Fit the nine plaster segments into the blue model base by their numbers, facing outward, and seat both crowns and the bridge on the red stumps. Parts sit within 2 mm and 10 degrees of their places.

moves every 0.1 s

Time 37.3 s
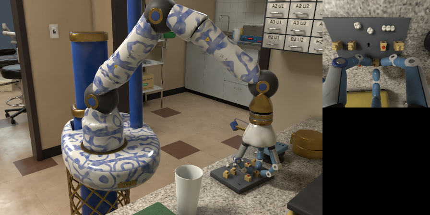C518 R569601430505600494600495508024t500480632i517510633m483510633e500499460

hold
Rt500503500i498499500m503498500
Rt500505500i496498500m505497500
Ri496498500
Rt500504500i496498500m505497499
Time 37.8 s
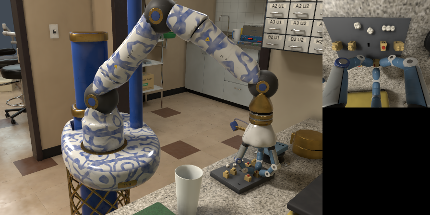C518 R569601430505600494600495508016t500484632i514508633m486508633e500499460

Rt500504500i496498500m505497500
R500501500t500499500i500499500m502499500
Rt500501498i497498497m503498497
hold
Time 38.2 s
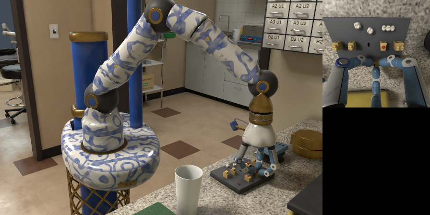C518 R569601430505600494600495508014t500484633i513507633m488507633e500499460

Ri497499498
hold
hold
R500498500
R500496500
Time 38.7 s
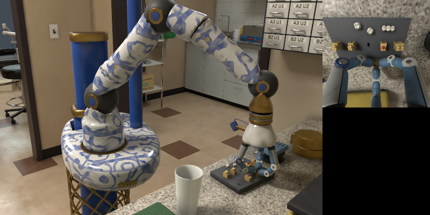C518 R569601430505600494600496508014t500484632i513508632m488507633e500499460

R500492500
R500490500
R500487500
R501485501500499500500
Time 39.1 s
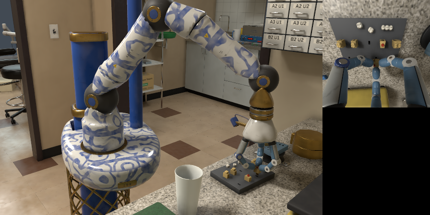C518 R568597430505600494600495508014t500484632i513508632m488507633e498497460

R504481506500492500500
R508477513500484500500
R513478521501474501500
R517482529501465501500
